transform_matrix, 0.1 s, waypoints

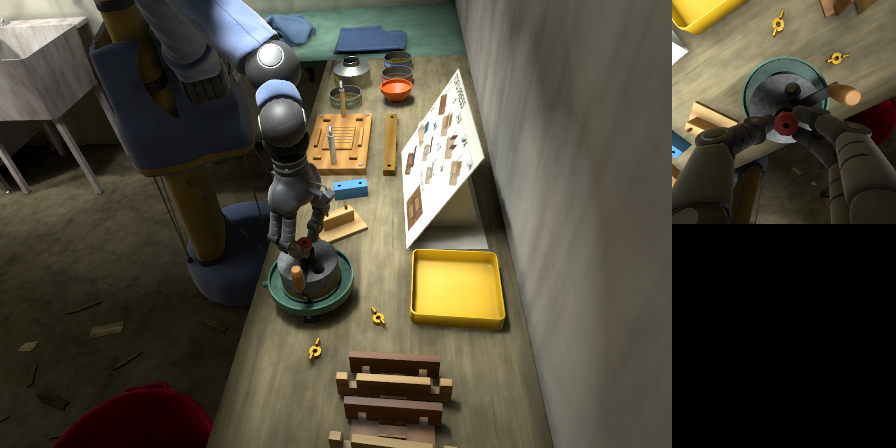R 267 -960 168, 0 0 -100, -77 -64 0, 20, tips 0 -22 176, 15 20 177, -15 21 177. Base. Camera 257 -1622 796, 8 74 -67, 98 -19 -9
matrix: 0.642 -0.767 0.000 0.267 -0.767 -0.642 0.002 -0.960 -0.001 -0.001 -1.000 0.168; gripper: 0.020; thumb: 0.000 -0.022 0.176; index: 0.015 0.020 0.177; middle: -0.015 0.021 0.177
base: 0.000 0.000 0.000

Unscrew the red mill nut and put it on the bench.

matrix: 0.808 -0.589 0.002 0.267 -0.589 -0.808 -0.006 -0.961 0.005 0.004 -1.000 0.168; gripper: 0.005; thumb: 0.000 -0.020 0.176; index: 0.015 0.019 0.177; middle: -0.015 0.020 0.177
base: 0.000 0.001 0.001
